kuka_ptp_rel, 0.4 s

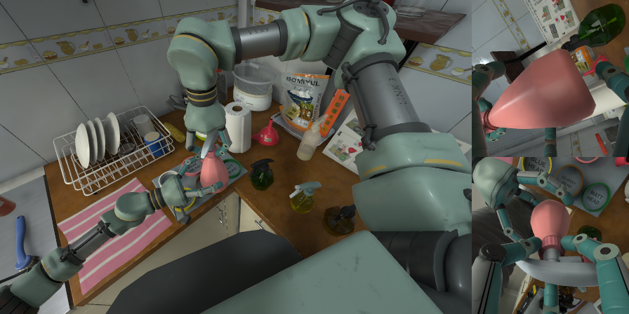R joints 110 29 -97 112 -105 103 -54, 430 -94 325, 0 0 -100, 24 -97 0, 28, tips 0 -21 146, 20 12 146, -18 12 146. L joints 39 32 -67 104 -51 26 86, 429 -82 205, 9 -100 0, 0 0 -100, 121, tips 0 69 146, 59 -34 146, -59 -34 147. Torso joints 501. Base. Head -22 49. Camera 100 -31 673, 61 -25 -75, -38 -92 0

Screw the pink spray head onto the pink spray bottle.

R: PTP_REL {A1 -0.01, A2 0.05, A3 -0.01, A4 -0.01, A5 0.00, A6 -0.01, A7 -0.05}
R: GRIP(12.9)
R: SET_index({index_x 0.5, index_y 1.6, index_z 0.1})
L: PTP_REL {A1 0.12, A2 -0.15, A3 -0.13, A4 -0.10, A5 -0.03, A6 -0.12, A7 0.12}
L: GRIP(121.3)
